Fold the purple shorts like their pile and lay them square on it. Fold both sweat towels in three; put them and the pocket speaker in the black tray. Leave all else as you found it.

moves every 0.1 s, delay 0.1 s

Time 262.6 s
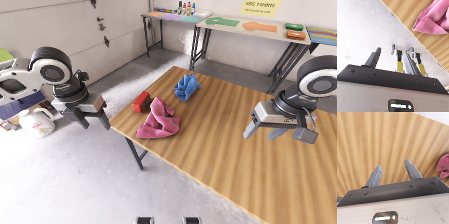C548 R568587305500600501400500507063e623531263 L438587315500600500600500493063e378541270 E500548

B510500421
B510499424
B510499428
B509499432
B508500436
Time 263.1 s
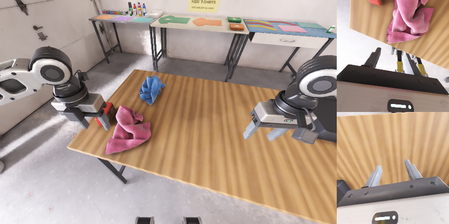C548 R568587305500600501400500507063e623531262 L438587315500600500600500493063e378541271 E500548

B507500441
B506500446
R499500501 B506499452
B506500458
L499500500 B505500464
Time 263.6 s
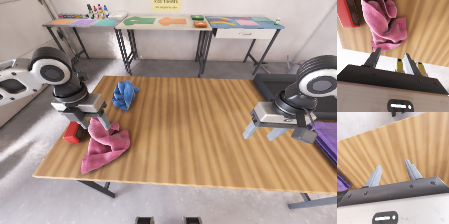C548 R568587306500600501400500507063e624531262 L438587315500600501600500493063e378541272 E500548

B503500470
B502500477
B502500484
R499500501500499499500 L499500499 B502500491
hold
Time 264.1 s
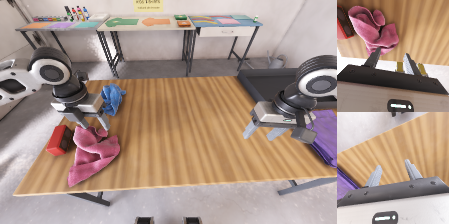C548 R568587306500600501400500507063e624531261 L438587315500600501600500493063e379541273 E500548

R500500500
hold
hold
hold
B500500503
B500500513
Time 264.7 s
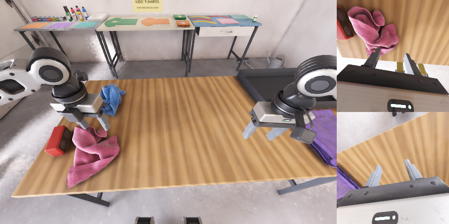C548 R568587306501600501400501507063e624531261 L438587315500600501600500493063e379541274 E500548

B500500530
R499500501 L499500500 B500500547
B500500559
L499500499 B500500566
B500500567
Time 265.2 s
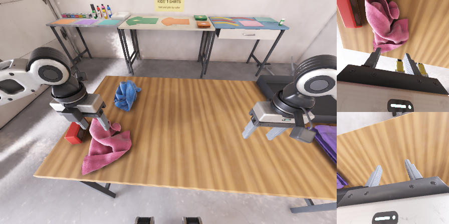C548 R568587306501600501400501507063e625531258 L438587315500600501600500493063e380541276 E500548

R499500500 B500500563
B500500554
R500500500 B500500541
R501500499 B500500523
L501500501
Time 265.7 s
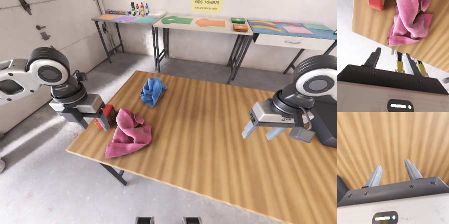C548 R568587306501600500400501507063e624531260 L438587314500600501600500493063e379541274 E500548

R502500499
hold
R500500500 L500500500
hold
hold
hold
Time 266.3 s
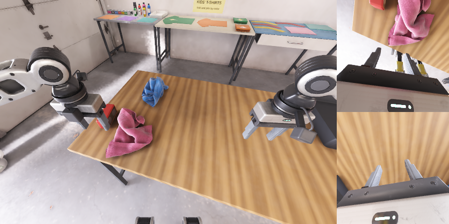C548 R568587306501600501400501507063e624531261 L438587315500600501600500493063e379541274 E500548

R496500502500497500500 L500501500500502500500
R492500503500493500500 L499502500500504499500
R490500504500491500500 L499502500501504499500
R489500505500491500500 L499502500501504499500
R488500505500491500500 L500502500501505499500
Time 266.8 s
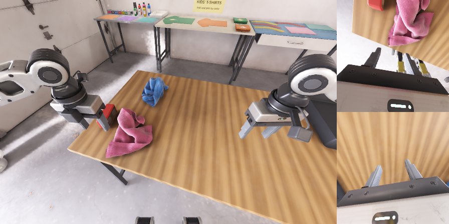C548 R565587307501600501400501497063e623531264 L438588315501600502599499488063e378541273 E500548

R487501505500490500500 L500502501501506499500
R487501506500489500500 L499502501501506499500
R487500506500488500500 L499503500500506499500
R486500506500488500500 L499503500501507499500
R485501506500487500497 L499503500501507498500
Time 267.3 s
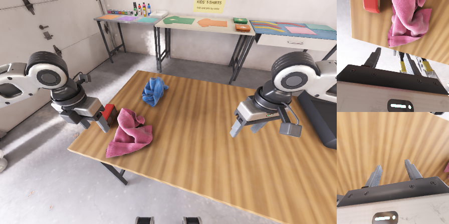C548 R558587310501600501403501477063e620532272 L437589315503600502597498478063e378541271 E500548

R485501506500487500500 L499503501501507498500
R484501506500487500500 L499503501501507499497
R484501507500486500500 L499503501501507499500
R483502507500485500500 L499503500501508498500
R483502507500485500500 L499503500501508498500
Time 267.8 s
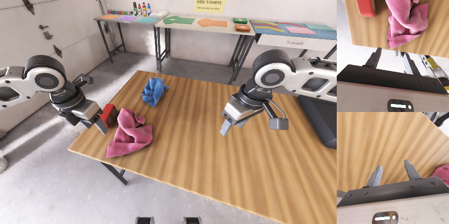C548 R549588314501600501411501454060e614533280 L437591315506600504593495465060e376541269 E500548

R483502507500485500500 L499503500501508498500
R483502508500484500497e486498516 L499504500501508498500
R482502508500483500500 L499504501501509498500
R481502508500483501500 L499504501501509498500
R481503508500483501500 L499504500502509499497
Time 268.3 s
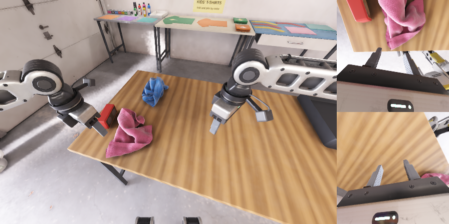C548 R540589318501600501429501429057e607533289 L436592315511599504586493450060e375541267 E500548

R481503508500483500500 L499504500502509498497
R481503507500483500497 L499504500501509498500
R481503507500482500500 L499503501501509498500
R481503508500482500500 L499504500501510498500
R481503508500482500500 L499504500502510498500
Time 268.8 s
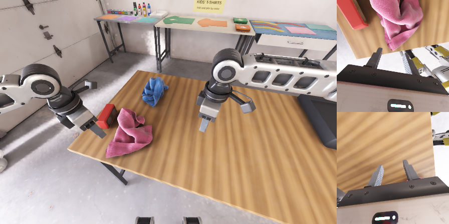C548 R530591322500600500455500410054e598534296 L436594316515599505576492436057e374541265 E500548

R481504508500481500500 L499504500502510498500
R481504508500481500500 L499504500501510498500
R481504508500481500497 L499504501501510498497
R481504508500481500500 L498504500501510498500
R481504508500481500500e482499509 L498504500502510498500
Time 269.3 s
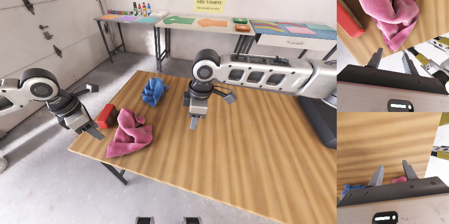C548 R520593326500600500489500401051e589536302 L435597316519598504563491423054e374541263 E500548

R482503507500481501500e483498508 L499504500502510498500
R482503507500482501500 L499504500501510498500
R482505507500482500500 L499504500501510498500
R482505507500482500497 L499504500502510498497
R482506507500483500500 L499505500502510498500
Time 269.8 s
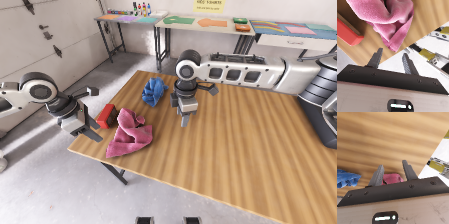C548 R510595330500600499523499403049e579536307 L434599316524597503547491412052e373541261 E500548

R483506507501483500500 L499504500501510498500
R483506507501483500500 L499504500501509498500
R483507507500483500500 L499504500501509498500
R484508506500483500500 L498504500501510498500
R484508506500483501500 L498504500502510498500
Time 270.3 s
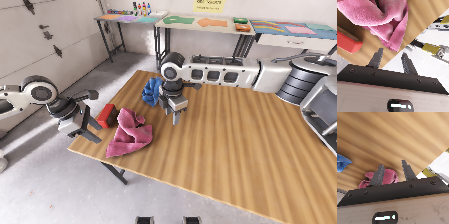C548 R501598333501600500552499415048e569538309 L434601316527596500530492405051e373542260 E500548

R485508506500484501500 L499504500502509498500
R485508506500484500500 L499503500501509498497
R485509506501485500500 L499503500501509498500
R485509506501485500500 L499504500501509498500
R486508505500485500500 L499504500501508499500
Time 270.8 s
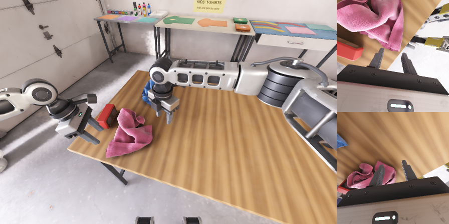C548 R493603337500600500575500434048e560540310 L433603316531595498513494401048e373542260 E500548

R487508505500485500497e483500501 L499503500501508499500
R488509505500486500497 L499503500501508498500
R488509505500487500500 L499503500501508498500
R488509504500487500500 L499503500501508498500
R488509504500487500500 L499503499501507499500
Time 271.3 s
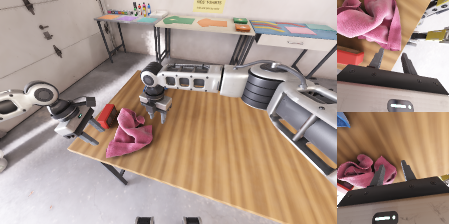C548 R486608339501600500590499456045e551541310 L432605316533594495497495400048e373543260 E500548

R489508504500488501500 L499503499501507499500
R490508504501488501500 L499503500501507499497
R491508504501489500500 L499503501501506498500
R490508503500489500500 L499503500501506499500
R491507503500490500500 L499502500501506499500
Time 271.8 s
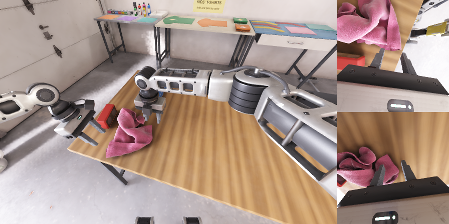C548 R480612341500600500597500477045e544544309 L432606316535593492485497401045e373544260 E500548

R492507503500490500500 L499502500501506499500
R493507503500491500500 L499502500501505499500
R493506503500491500500 L499502499501505499500
R493506502500492500500 L499502500501504499500e500498501
R494505502501493500500 L499502500500504499500
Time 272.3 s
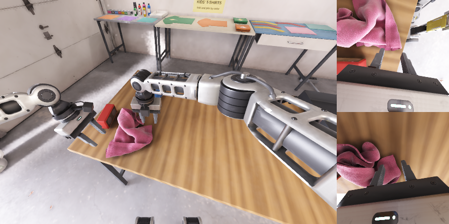C548 R476616343500600500600500494045e538546308 L432608315536593490475500403045e374544261 E500548

R496503501
R499501501500499500500 L500500500500501500500
hold
hold
L499501500498497500500
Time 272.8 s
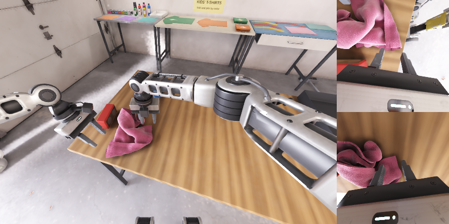C548 R475617343500600500600500499045e535547307 L431608315536593489472500404045e374544261 E500548

R500501500 L499502501496495499500
R500501500500499500500 L498503501494494499500
R500501500 L498503501494493499497
R500501500 L498503501493493499500
R500502500 L498503501493492499500
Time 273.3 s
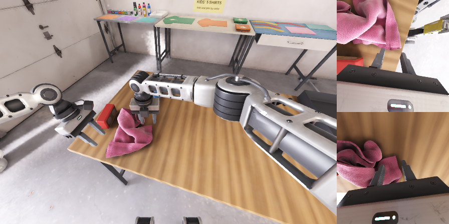C548 R475617343500600500600500500045e535547307 L430609316538591485482492402042e374545262 E500548

R500502500 L497503502492491499500
R499502500 L497503501492491498500
R499502500 L498504501492491498500
R500502500 L498504501491490499497
R500502500 L499504501490490499500
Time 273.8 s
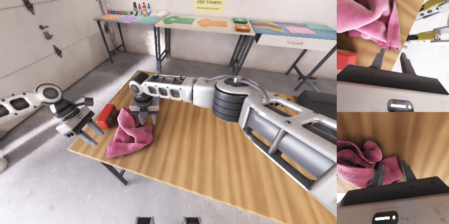C548 R474618343500600500600500500045e534547307 L429611317544587479497478403042e375547264 E500548

R500502500500499500500 L499504501490489499500
R500502500 L499504501490489498500
R500502500 L498504501489489498500
R500502500 L499504501489488498500
R499503500 L500504502489487498500
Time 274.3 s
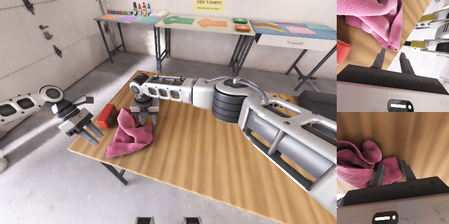C548 R474619343500600500600500501045e534548306 L428613317552581472515459410039e377549267 E500548

L500504501489487498497
R500502500500499500500 L500504501488488498500
R500502501 L500504501488488498500
R500503501 L501504501488487499500e502501504
R500503500 L501504501488486499500
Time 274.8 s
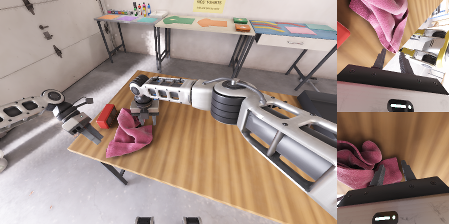C548 R474620343500600500600500502045e534549306 L429615318562572469533440427036e379552268 E500548

R500503500 L501504501488487498497
R500503500 L501505501488487498500
R499503500500499500500 L501504501488487498500
L501503501488487498500
R500502499 L502503501488487498500
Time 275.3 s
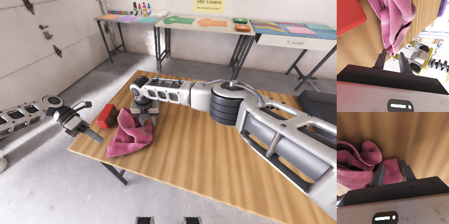C548 R474622343500600500600500503045e533549306 L429617318572563470546425452033e380554269 E500548

R500503499 L502504502488487498500
R500503500 L502504502489487498497
R500502501500499500500 L502504502490488498500
R500502500 L501504501491489499500
R499502500 L503504500494493499500
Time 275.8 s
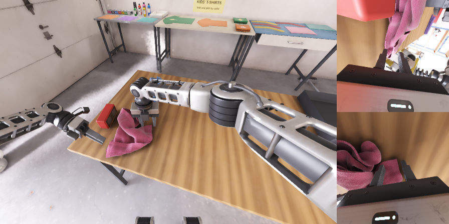C548 R474623343500600500600500504045e533550305 L430619319580554475551416480030e381556269 E500548

R499502500 L505505499
R500502500 L509505498
R500503500 L510504497
R500502500500499501500 L510502497
R500502500 L509501497
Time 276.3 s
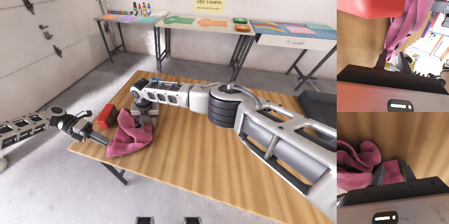C548 R474624343500600500600500504045e532551305 L434621318581553477551415485030e381558268 E500548

L509501497
R500502500 L509501497
R499502500 L508500497
R499502500 L508500498
R500501500 L508500498
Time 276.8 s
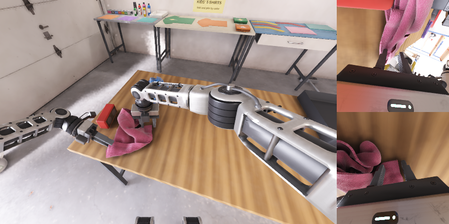C548 R474625343499600500600501504045e532551305 L439622317581553477551415485030e381558267 E500548

R501501500 L508500498
R501502500 L507500498
L506500498
R499501500500499500500
hold
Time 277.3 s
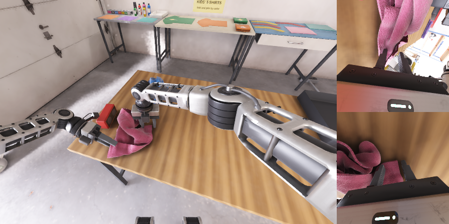C548 R474626343499600500600501505045e532552305 L442622316581553477551415485030e381558267 E500548

R500500500 L500500500
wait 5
L501500499500500500493
L501500498500500500487
L500499497
L500499497
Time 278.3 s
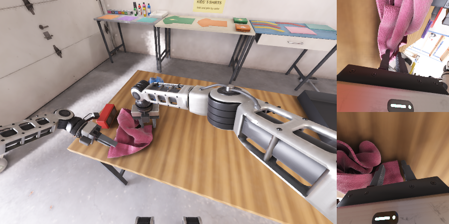C548 R474626343499600500600501505045e532552304 L443622315581553477551415485017e381558267 E500548

hold
hold
L500500500500500500493
hold
L500500500500500500497
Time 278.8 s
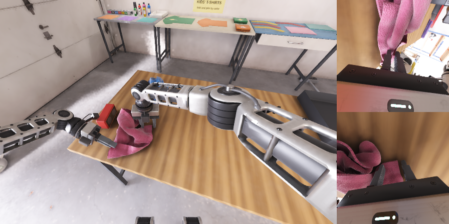C548 R474626343499600500600501505045e532552304 L443621315581553477551415485010e380558266 E500548

hold
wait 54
R500501500
R500503500
R500504500
R500505500
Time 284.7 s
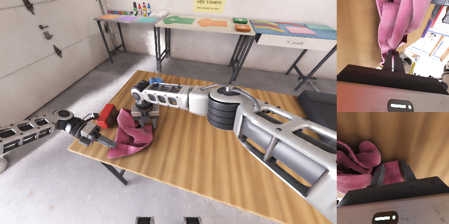C548 R474626343499600500600501505045e532552304 L443621315581553477551415485006e380558266 E500548

R500505500
R500505500
R500504500
R500505500
R500500500
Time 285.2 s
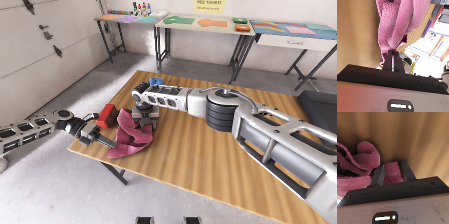C548 R474628344499600500600501505045e531553304 L443621315581553477551415485006e380558266 E500548

hold
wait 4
R500501500
R500502500
hold
R500502500
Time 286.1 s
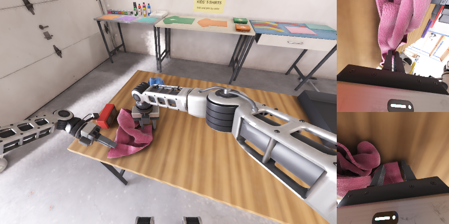C548 R474628344499600500600501505045e531553304 L443621315581553477551415485006e380558266 E500548

R500502500500500499494
R498503500
R498503500500500500494
R497502500
R497502500500501500495
R496503499
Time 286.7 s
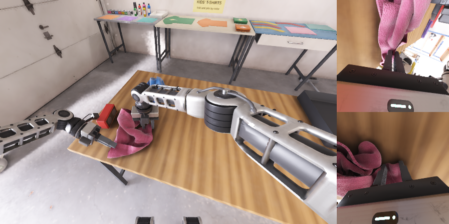C548 R473628344499600500600501505033e530553303 L443621315581553477551415485006e380558266 E500548

R497503499500500499494
R496503499
R496503499500500500495
R496503499500500500500
R497503499500500500494
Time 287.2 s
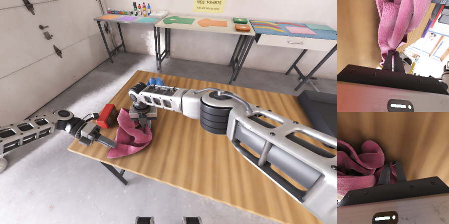C548 R471628344499600500600501505017e527553302 L443621315581553477551415485006e380558266 E500548

R496503499
R496503500500500500496
R496503499
R497503499
hold
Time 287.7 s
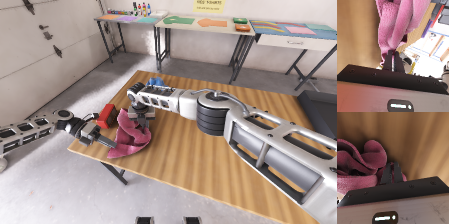C548 R470628344499600500600500505008e525553301 L443621315581553477551415485006e380558266 E500548

hold
hold
R499502499
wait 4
R500503500
hold
hold
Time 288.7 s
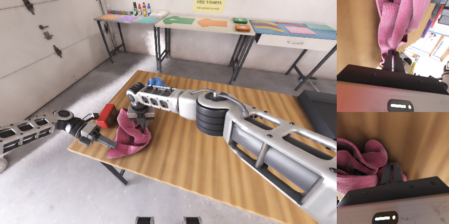C548 R469628344499600500600501505007e524553301 L443621315581553477551415485006e380558266 E500548

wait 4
R500502499
hold
hold
R500503500
hold
hold
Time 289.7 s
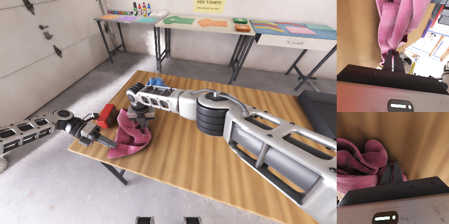C548 R469628344499600500600501505007e525553301 L443621315581553477551415485006e380558266 E500548

hold
hold
hold
R500502500
hold
hold
R500503499
hold
hold
hold
hold
hold
R500502500
hold
R500503500
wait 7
R500502500
hold
R500503500
hold
hold
hold
hold
hold
hold
R500502500
hold
hold
R502499499500502500500 L500497500
R504495498500505500500 L500494501501500500500
